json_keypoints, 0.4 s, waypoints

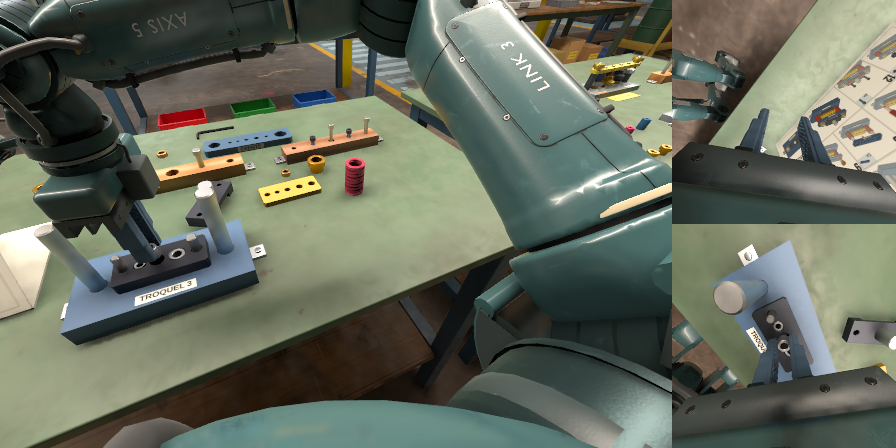R 426 28 74, 1 -1 -100, 94 -34 1, 16. L 389 360 189, -1 0 -100, 94 34 0, 40. Base. Head -32 43. Camera 100 -44 333, 62 -39 -68, -53 -85 0
{"right": {"points": [425.9, 28.5, 193.8, 409.7, 33.9, 73.7, 443.2, 21.9, 73.9]}, "left": {"points": [389.7, 359.9, 308.6, 417.2, 370.3, 188.4, 361.0, 349.6, 188.7]}, "base": [0.0, 0.0, 0.000], "head": [-0.558, 0.751]}

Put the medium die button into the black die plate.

{"right": {"points": [426.5, 28.2, 186.6, 413.8, 32.3, 66.5, 440.2, 23.0, 66.7]}, "left": {"points": [389.6, 360.1, 308.3, 417.1, 370.5, 188.2, 360.9, 349.9, 188.5]}, "base": [0.0, 0.2, 0.000]}
